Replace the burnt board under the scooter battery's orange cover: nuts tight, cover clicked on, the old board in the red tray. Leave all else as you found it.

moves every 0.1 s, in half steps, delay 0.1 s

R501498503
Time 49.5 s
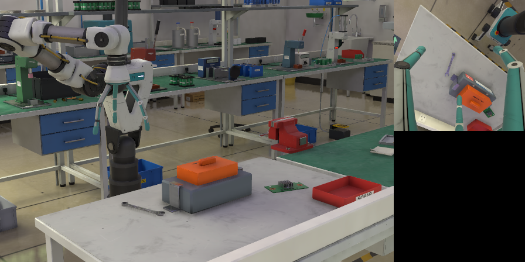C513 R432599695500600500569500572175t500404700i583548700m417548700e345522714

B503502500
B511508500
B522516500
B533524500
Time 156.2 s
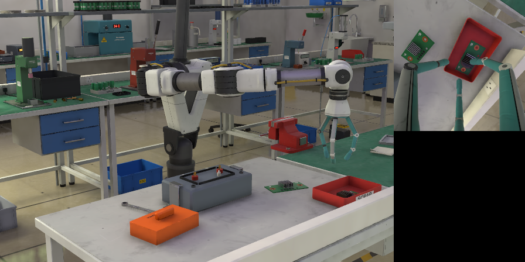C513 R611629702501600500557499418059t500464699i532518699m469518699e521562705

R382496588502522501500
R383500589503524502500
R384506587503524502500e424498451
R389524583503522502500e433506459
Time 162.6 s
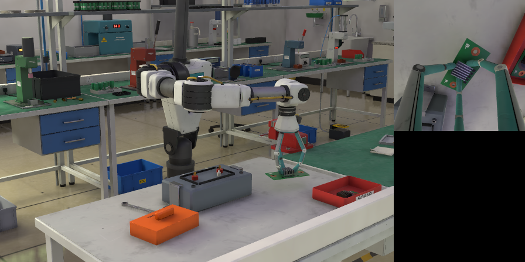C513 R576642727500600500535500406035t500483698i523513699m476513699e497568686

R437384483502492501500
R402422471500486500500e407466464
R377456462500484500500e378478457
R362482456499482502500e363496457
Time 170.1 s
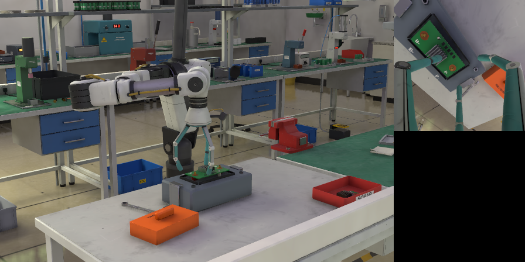C513 R496632685500600501449501414097t500447699i547528699m450528700e409569686

R482506455500598500500t500512490i490494496m510494500
R483506456500596500500t500512481i490494488m510494493
R487506458499590502500t500512471i490494478m511494483
R489504465499576502500t500511479i490494474m510494473
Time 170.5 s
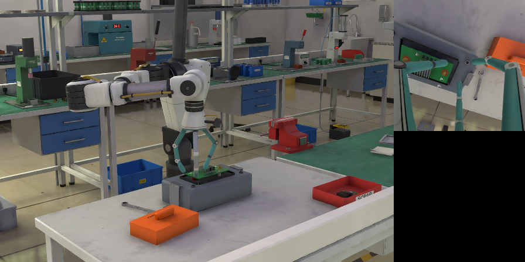C513 R494633677500600501412501452064t500464684i533519691m465520695e406570687

R490504475499560502500t500511489i491495481m509495476
R493502486500538500500t500510498i492495491m508495486
R496502495t500506500i492496498m508495495
R498510499t500505500i495497500m505497499
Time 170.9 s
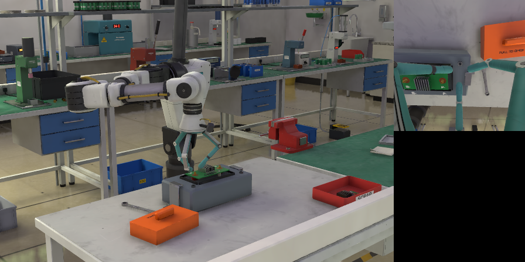C513 R492634673500600501402500482035t500479668i521512668m477513668e405571688

R502522501i495497500m505498500
R501536503t500501499i499499499m501500499
R501542503t500504498i496498498m505498498
R500540504t500501500i499500500m502498500
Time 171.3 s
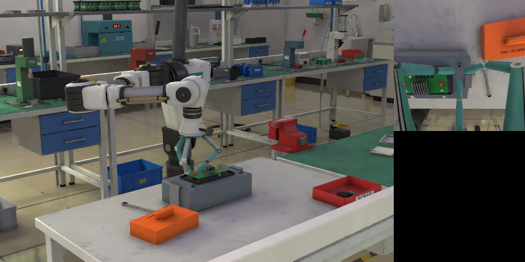C513 R492639673500600501401500483024t500483667i515509667m483510667e405572688

R501530503m502499501
R501518503
Rt500499500
hold
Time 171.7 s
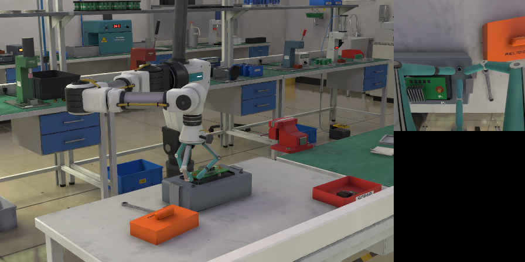C513 R492643673500600501401500483022t500483668i515509667m485509668e405572688

hold
hold
R501514503498502499500
R501530503498506499500
R501538503
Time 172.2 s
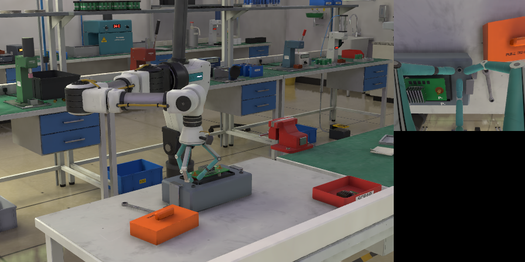C513 R492645672500600500401500484022t500483667i515509667m485509668e405573688

R501532503500506500500
R501520503
R501510503
hold
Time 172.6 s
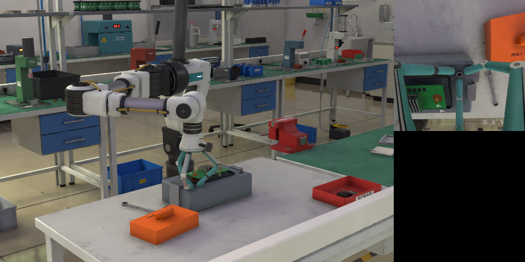C513 R492650672500600500401500487022t500483667i515509667m485509668e405573688

hold
Rt500502501i498498500m502498500
Rt500504501i496497500m504497500
Rm504497500
Rt500504501i496498500m504498500
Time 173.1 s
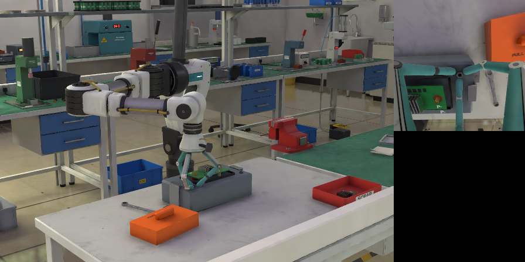C513 R493650673501600500401501487015t500486667i512507667m488507668e405574688

Rt500504501i496498500m505498500
Rt500504501i496498500m505498500
Rt500501499i498499498m502498498
Rt500501498i496498497m503498497
hold
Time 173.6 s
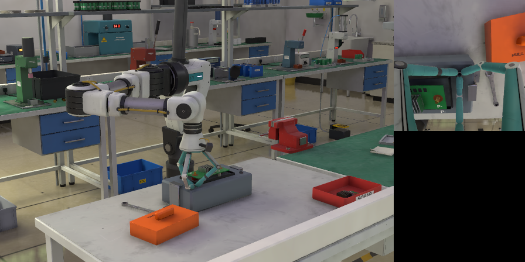C513 R493649673501600500401501487010t500489668i510506668m490506668e405573688

hold
Ri497498498
hold
hold
R499492502
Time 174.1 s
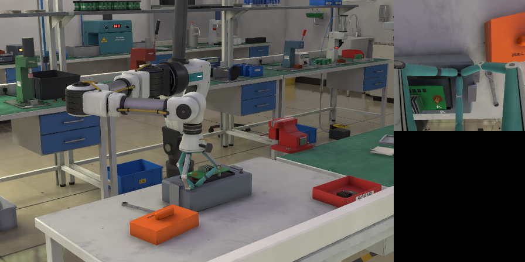C513 R492650673501600500401501487010t500489666i510505667m490505667e405574688

R499484502e497490501
R501468503
R500456507500502500500
R502448530500514500500
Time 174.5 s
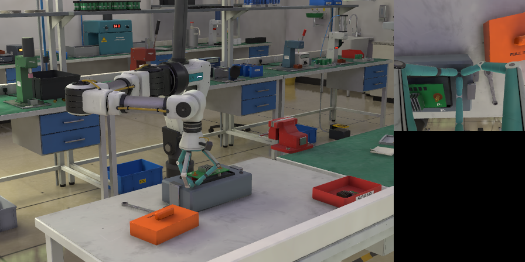C513 R492647672500600500401500487010t500488666i510505667m490505667e405572688

R503448554500530500500
R506460583499546502500
R507478600499556502500
R506496590500552500500
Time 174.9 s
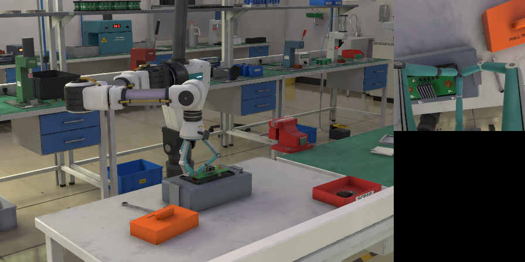C513 R493640680500600500400500503010t500488666i510505667m490505667e404571688

R505506570500540500500
R502508542
R502504523502512501500
hold
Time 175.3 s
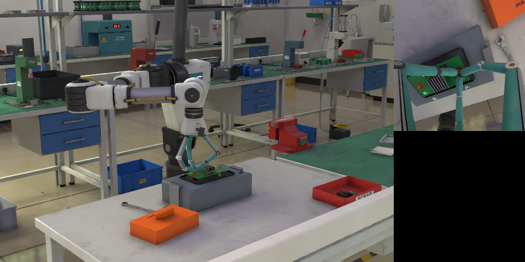C513 R493641691500600499403500524010t500488666i510505667m490505667e405571688

hold
hold
hold
R499502502
R499504502
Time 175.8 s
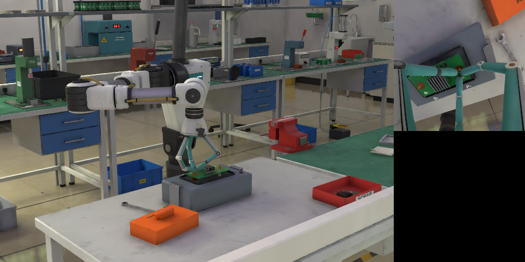C513 R494641691500600500403500525010t500488666i510505667m490505667e405571688

R499508502
R501510503
R501512503
R501510503
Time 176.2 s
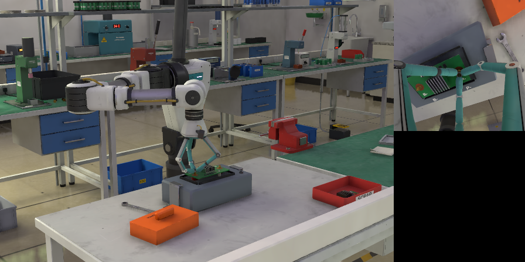C513 R493643691500600500403500525010t500488666i510505667m490505667e405572688

R501506503
hold
R501500503
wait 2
Ri499499499m501499499
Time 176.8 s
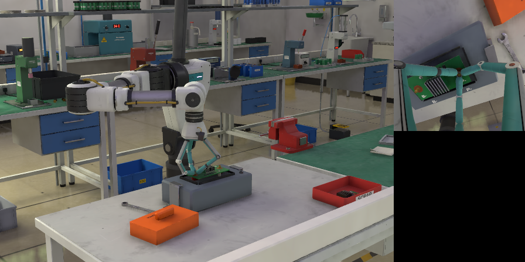C513 R494644691500600500403500525011t500488667i510505667m490506667e405572688

Rt500500501i500500501m500500501
Rt500499500i501500500m499500500
Rt500498500i501501500m499501500
Rt500497499i502501499m498501499
Rt500497500i503502500m497502500
Ri503502500m496502500
Rt500498500
R501484503t500498500
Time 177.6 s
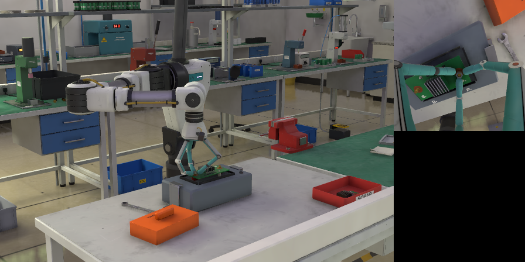C513 R494645691500600500403500525020t500484667i514508667m485508667e405572688

R502464504500498500500i501501500
R525454513500492500500t500500501
R559460526500482500500t500500501
R596476540500472500500e596486455
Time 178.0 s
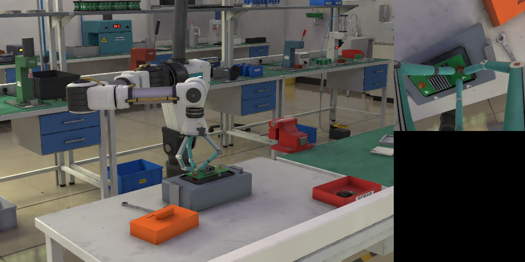C513 R496639692500600500402500522022t500483667i515509667m485508667e408571686

R618488550500466500500e625486450
R627494553500462500500e635486453
R628496556500460500500e639490461
R626498555498462499500e640492471
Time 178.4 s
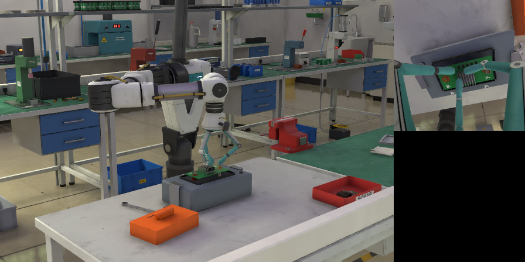C513 R513638699500600500400500505022t500483668i515509667m485508667e424569680

R621502552498462499500
R601512543499470497500
R566526531501480498500
R534532517
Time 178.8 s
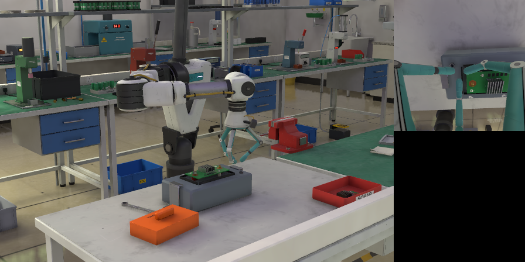C513 R532640706500600500401500485022t500483668i515509667m485508667e449568675

hold
hold
hold
hold
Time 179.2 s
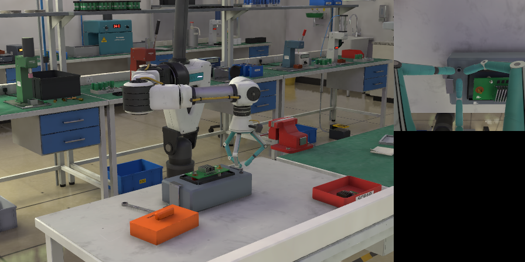C513 R534643707500600500401500483022t500483668i515509667m485508667e451570675

R500516504498504499500
R500532504498506499500
R500540504500508500500
R500536504
R501522506
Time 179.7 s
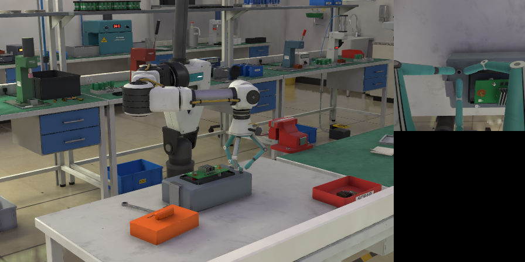C513 R534648707500600500401500486022t500483668i515509667m485508667e451572675

hold
R501504503
hold
Rt500504500i496498500m504498500
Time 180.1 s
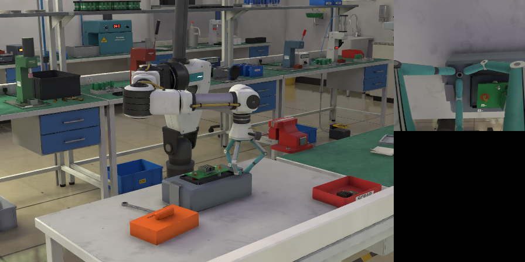C513 R534650708500600501401500487021t500483667i515509667m485508667e451573675

Rt500504501
Rt500504501i496498501m504498501
Rt500504501i496498500m504498500
Rt500504501i496497500m504498500
